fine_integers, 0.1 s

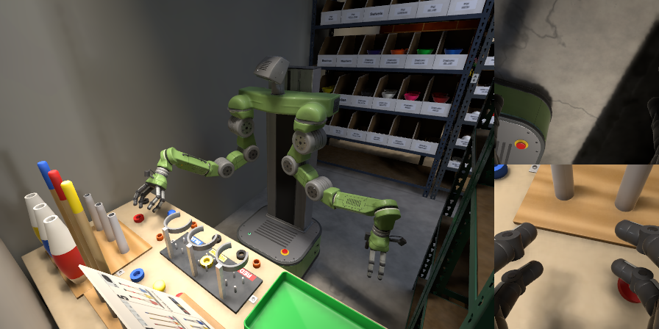R 654 -280 710, 79 20 -59, 25 -97 1, 62, tips 18 -39 146, 18 39 147, -18 39 147, -18 -39 147. L 187 561 513, 0 0 -100, 94 33 0, 126, tips 18 74 147, 18 -74 147, -18 -74 147, -18 74 147. Base. Camera 1044 641 1341, -68 -57 -45, -63 78 -5
65438,-27996,70997,-26835,-3422,-13735,6179,1842,-3895,14637,1842,3883,14669,-1842,3881,14658,-1842,-3883,14661,18705,56092,51309,18192,25551,-29,12610,1842,7400,14657,1842,-7407,14654,-1842,-7407,14654,-1842,7408,14653,0,0,0

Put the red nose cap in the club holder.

65932,-32281,68377,-26392,-3491,-14376,6184,1842,-3854,14638,1842,3868,14672,-1842,3855,14669,-1842,-3893,14654,18711,56089,51309,18196,25557,-22,12610,1842,7401,14657,1842,-7408,14653,-1842,-7408,14653,-1842,7408,14653,17,3,-3
